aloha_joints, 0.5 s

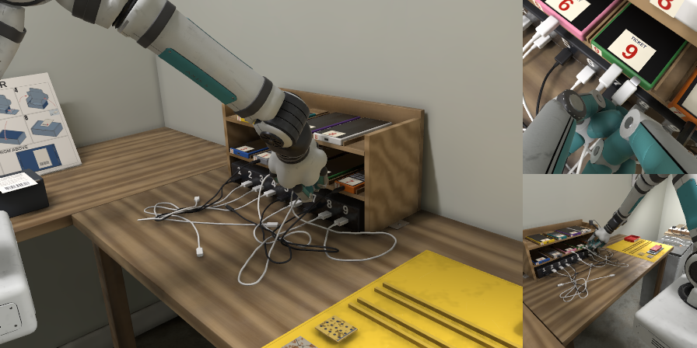R joints 15 27 105 65 43 32, 688 -5 87, 49 51 -71, 7 -83 -55, 2, tips 0 -5 141, -21 7 90, 3 8 146, 13 2 115, 9 -8 116. Torso joints 549. Base. Camera 165 -793 459, 45 83 -34, 86 -50 -7
[0.258, 0.475, 1.834, 1.128, 0.751, 0.558, 0.01, 0.000, -0.005, 0.141, -0.021, 0.007, 0.090, 0.003, 0.008, 0.146, 0.013, 0.002, 0.115, 0.009, -0.008, 0.116, 0.549, 0.000, 0.000, 0.000]

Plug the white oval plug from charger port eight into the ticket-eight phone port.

[0.275, 0.433, 1.855, 1.102, 0.772, 0.578, 0.00, 0.000, -0.004, 0.139, -0.020, 0.007, 0.093, 0.003, 0.004, 0.144, 0.013, -0.002, 0.111, 0.011, -0.004, 0.112, 0.549, 0.000, 0.000, 0.000]
